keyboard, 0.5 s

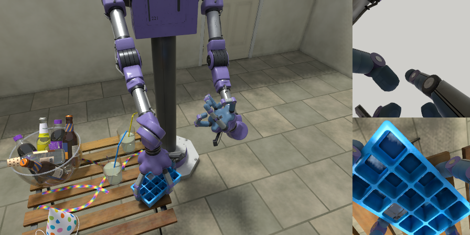R -83 830 594, 3 100 -7, -69 -3 -72, 182, tips 0 -102 177, 59 2 178, 0 99 179, -63 2 178. L 122 550 750, -62 -73 -29, 20 21 -96, 15, tips 0 0 179, 35 0 132, 0 -34 132, -34 0 132. Camera 867, 0 63 78, 100 0 0

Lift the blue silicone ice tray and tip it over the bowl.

R> d20 r82 w9 e1 l7 x15
